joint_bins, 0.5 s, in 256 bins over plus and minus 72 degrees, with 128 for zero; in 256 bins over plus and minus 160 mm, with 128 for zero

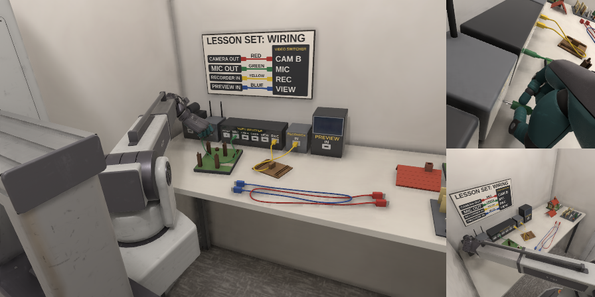R joints -36 87 228 -42 -91 129, 717 312 38, 36 3 -93, 8 -100 0, 0, tips 17 38 103, 19 58 105, 7 33 70, -8 29 64, -17 31 56. Torso joints 580. Base. Camera -312 -535 596, 73 54 -43, 56 -82 -8

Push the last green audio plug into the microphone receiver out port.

128 128 133 128 128 128 0 128 128 128 128 128 128 128 128 128 128 128 128 128 128 128 128 128 128 128
